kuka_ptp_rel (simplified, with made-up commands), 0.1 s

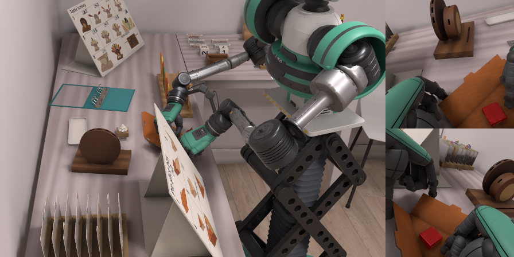R joints -26 39 4 112 82 -47 -37, 334 -218 13, -3 40 -92, 83 52 20, 0, tips 21 44 80, 18 46 124, 6 34 76, -9 33 67, -21 34 61. L joints 60 15 -106 109 10 -78 123, 328 -117 28, 2 -34 -94, -99 -10 1, 53, tips 15 1 124, 15 -91 126, 6 -43 74, -10 -40 66, -21 -39 59. Torso joints 327. Base. Camera 902 1259 978, -34 -80 -50, -93 36 5

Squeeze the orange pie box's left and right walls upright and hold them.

R: PTP_REL {A1 -0.37, A2 0.75, A3 1.04, A4 1.43, A5 0.00, A6 -0.58, A7 1.50}
L: PTP_REL {A1 -0.31, A2 0.16, A3 0.12, A4 0.13, A5 -0.71, A6 0.53, A7 0.60}
L: GRIP(46.5)
L: SET_thumb({thumb_x 0.0, thumb_y -2.3, thumb_z -0.2})
L: SET_index({index_x 0.0, index_y 1.4, index_z 0.0})
